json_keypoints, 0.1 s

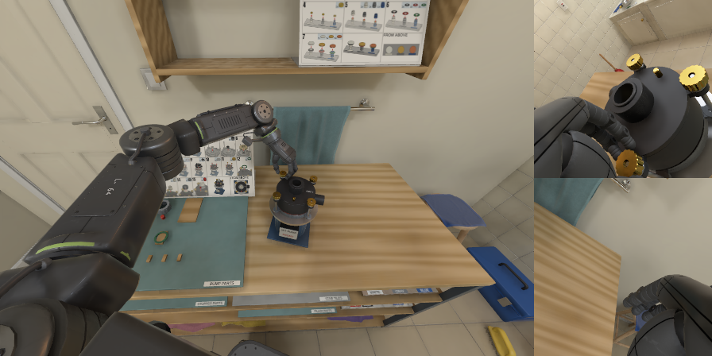R 419 -385 383, 0 0 -100, 100 0 0, 81, tips 13 -10 103, 18 89 104, 3 90 105, -11 90 102, -24 88 86. L 585 115 225, 1 0 -100, 20 98 0, 23, tips 12 -22 104, 20 -57 105, 4 -57 105, -8 -36 47, -18 -35 43. Base. Head 18 42. Camera 133 25 615, 71 23 -67, 31 -95 0
{"right": {"points": [419.2, -384.8, 502.7, 368.7, -384.7, 382.8, 469.2, -384.6, 382.6], "thumb": [12.5, -10.4, 103.3], "index": [17.8, 89.0, 104.3], "middle": [3.3, 89.6, 105.3], "ring": [-10.5, 89.9, 102.2], "little": [-23.7, 87.8, 85.8]}, "left": {"points": [583.8, 115.3, 345.2, 588.9, 135.9, 225.2, 580.2, 94.2, 225.2], "thumb": [12.1, -22.0, 104.5], "index": [20.3, -57.4, 104.9], "middle": [3.7, -56.9, 105.4], "ring": [-8.1, -35.9, 46.9], "little": [-18.3, -34.9, 43.1]}, "base": [0.0, 0.0, 0.000], "head": [0.313, 0.731]}

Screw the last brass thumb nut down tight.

{"left": {"points": [584.0, 114.7, 344.5, 586.4, 135.7, 224.5, 582.8, 93.7, 224.5], "thumb": [12.2, -22.2, 104.5], "index": [20.2, -56.6, 104.8], "middle": [3.7, -56.9, 105.5], "ring": [-8.2, -35.8, 46.8], "little": [-17.9, -34.1, 43.2]}}
